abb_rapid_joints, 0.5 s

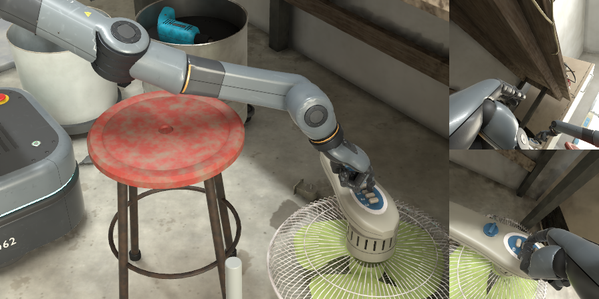R joints 36 56 -34 33 65 -43 11, 565 -681 282, -14 5 -99, 84 -53 -15, 0, tips 35 77 94, 30 112 120, 6 40 65, -13 37 60. L joints 5 43 -35 100 -26 41 133, 464 38 500, -26 -96 -9, -89 28 -36, 96, tips 17 13 122, 29 -106 124, 6 -107 125, -18 -107 121. Torso joints 173. Camera -207 -1402 1165, 45 66 -60, 82 -58 -2
T_ROB_R: MoveAbsJ [35.6,55.8,-33.8,33.3,65.2,-43.4,11.0], vmax, fine, tool0;
T_ROB_R: g_MoveTo 0.0;
T_ROB_R: Set_thumb [35.4,77.5,94.3];
T_ROB_R: Set_index [29.7,111.7,119.8];
T_ROB_R: Set_middle [5.6,40.2,65.0];
T_ROB_R: Set_ring [-13.0,37.3,59.7];
T_ROB_L: MoveAbsJ [5.3,42.9,-34.6,100.0,-26.3,41.2,133.3], vmax, fine, tool0;
T_ROB_L: g_MoveTo 96.0;
T_ROB_L: Set_thumb [16.8,12.6,122.0];
T_ROB_L: Set_index [29.1,-105.9,123.5];
T_ROB_L: Set_middle [5.6,-106.9,124.6];
T_ROB_L: Set_ring [-18.0,-107.0,121.0];
Set_torso [172.8];

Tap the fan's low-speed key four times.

T_ROB_R: MoveAbsJ [34.2,57.0,-32.9,36.2,64.1,-44.4,12.6], vmax, fine, tool0;
T_ROB_R: Set_thumb [36.0,77.8,94.5];
T_ROB_R: Set_index [29.7,109.5,121.0];
T_ROB_R: Set_middle [5.6,40.2,64.9];
T_ROB_R: Set_ring [-12.8,37.4,59.6];
T_ROB_L: MoveAbsJ [5.2,42.9,-34.6,100.0,-26.2,41.3,133.2], vmax, fine, tool0;
